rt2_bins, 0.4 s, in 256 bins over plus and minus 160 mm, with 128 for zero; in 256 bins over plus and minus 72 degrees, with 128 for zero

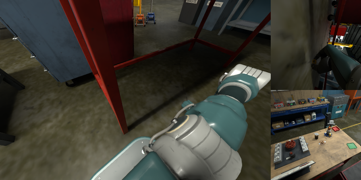R 147 -650 63, 5 -78 -63, 100 8 -1, 5, tips 15 32 124, 16 60 126, 7 45 63, -10 43 56, -22 41 51. Base. Head -38 50. Camera 111 -51 752, 51 -39 -77, -62 -79 0

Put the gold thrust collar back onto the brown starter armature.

0 109 140 197 128 128 127 255 128 128 128 128 128 128 128 128 128 128 128 128 128 128 128 128 128 128 128 128
